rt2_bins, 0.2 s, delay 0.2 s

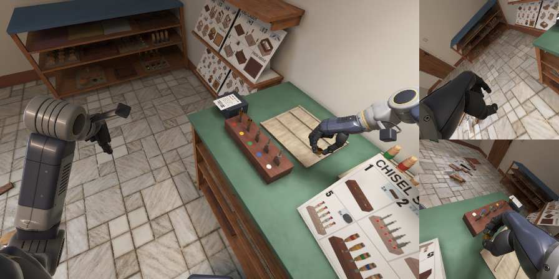R 519 -337 177, -12 7 -99, 50 87 0, 11, tips 15 34 124, 24 60 125, 5 61 124, -10 43 56, -22 42 51. L 460 308 243, 0 0 -100, -91 -42 0, 17, tips 15 -25 125, 15 -69 126, 6 -43 74, -10 -41 66, -21 -39 59. Base. Camera 111 3 689, 65 3 -76, 4 -100 0

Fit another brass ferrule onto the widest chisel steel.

0 134 159 125 122 118 127 255 128 128 128 128 128 128 128 128 128 128 128 128 128 128 128 128 128 128 128 128 128 211 128 128 128 128 128 128 128 128 128 128 128 128 128 128 128 128 128 128
